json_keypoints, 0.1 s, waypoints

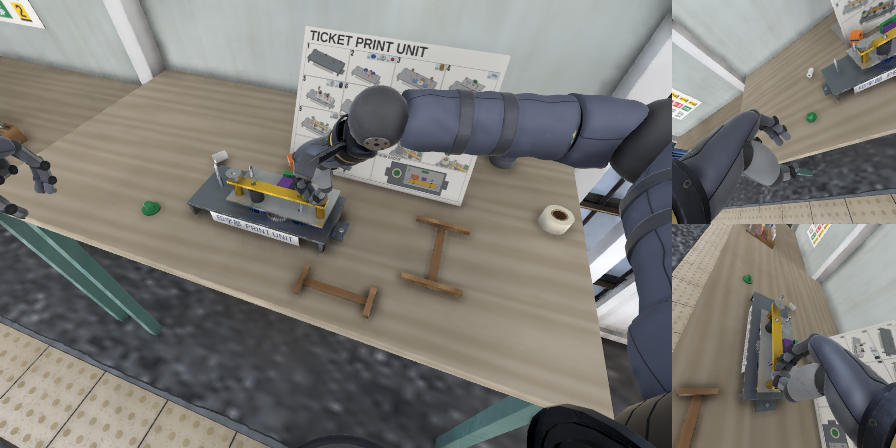R 530 -79 969, 0 1 -100, 86 52 1, 7, tips 24 42 121, 23 61 125, 7 67 126, -10 41 61, -22 40 55. L 578 354 1021, 0 0 -100, -94 34 0, 37, tips 15 -21 124, 24 -73 125, 6 -73 125, -10 -41 66, -21 -39 60. Base. Head -14 50. Camera 124 -15 1379, 62 -16 -77, -24 -97 0
{"right": {"points": [529.9, -80.3, 1088.8, 519.0, -86.2, 968.7, 541.9, -72.4, 968.9], "thumb": [24.1, 42.5, 120.9], "index": [23.4, 61.2, 125.0], "middle": [6.7, 67.3, 126.4], "ring": [-9.9, 41.1, 60.8], "little": [-21.7, 39.8, 55.1]}, "left": {"points": [578.0, 354.2, 1140.6, 551.4, 363.8, 1020.6, 604.6, 344.4, 1020.6], "thumb": [15.2, -21.2, 124.2], "index": [24.1, -72.9, 124.8], "middle": [6.0, -72.8, 125.0], "ring": [-9.8, -40.6, 65.8], "little": [-21.4, -38.9, 59.6]}, "base": [0.0, 0.0, 0.000], "head": [-0.243, 0.873]}

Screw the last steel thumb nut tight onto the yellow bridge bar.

{"right": {"points": [531.4, -86.1, 1084.9, 519.5, -94.0, 964.9, 543.9, -78.9, 965.0], "thumb": [16.1, 37.0, 122.8], "index": [23.3, 61.5, 125.1], "middle": [5.9, 60.3, 124.4], "ring": [-9.9, 41.7, 59.2], "little": [-21.6, 40.0, 53.6]}, "left": {"points": [578.3, 351.7, 1141.2, 551.4, 362.3, 1021.3, 605.0, 342.7, 1021.1], "thumb": [16.6, -21.0, 124.3], "index": [24.1, -73.3, 125.7], "middle": [6.0, -73.0, 125.9], "ring": [-9.8, -40.7, 65.5], "little": [-21.2, -38.8, 59.6]}, "base": [-0.1, 0.0, 0.001], "head": [-0.240, 0.873]}
